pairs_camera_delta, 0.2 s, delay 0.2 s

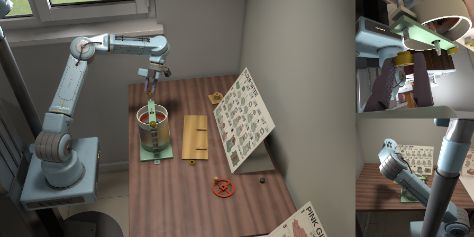R -115 -126 1496, -18 97 16, 90 23 -38, 25. Camera 1153, -4 -75 -67

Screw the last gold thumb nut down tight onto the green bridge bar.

position x=+5 y=+13 z=+2 rotation rx=-3.8 ry=-6.3 rz=+0.2 grip=-10
